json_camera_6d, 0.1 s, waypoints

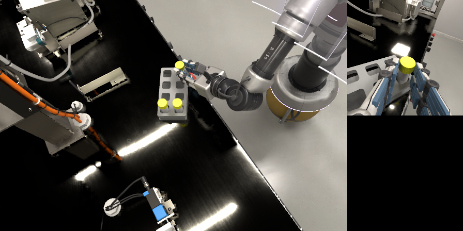R 38 -150 857, -58 -40 71, 70 -70 18, 29. Camera 807, -13 -38 -91
{"arm": {"position": [0.038, -0.150, 0.857], "rotation": [-0.420, -0.597, -0.683, 0.696, -0.695, 0.180], "gripper": 0.029}}

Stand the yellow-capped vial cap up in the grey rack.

{"arm": {"position": [0.038, -0.150, 0.858], "rotation": [-0.420, -0.606, -0.675, 0.697, -0.692, 0.188], "gripper": 0.042}}
